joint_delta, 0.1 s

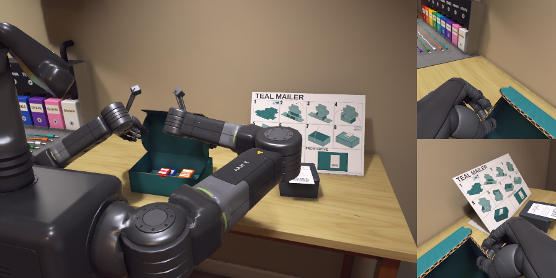R joints 99 30 -93 98 35 -85 150, 645 -116 188, 67 35 -65, 48 -88 2, 2, tips 16 38 124, 21 57 126, 4 54 125, -12 55 121, -28 52 110. L joints 69 19 -51 98 8 -99 122, 642 106 188, 68 -34 -65, -46 -89 -1, 5, tips 16 -37 124, 21 -59 127, 4 -55 125, -12 -50 122, -28 -52 109. Torso joints 262. Base. Camera -304 -394 608, 88 25 -40, 26 -97 -2

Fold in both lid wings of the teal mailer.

R456544507577448525572498t498500500i500495499m500501500r500501500l500500500 L433530514578483534548495t499500500i499507498m500500500r500500500l500500500 B500500500
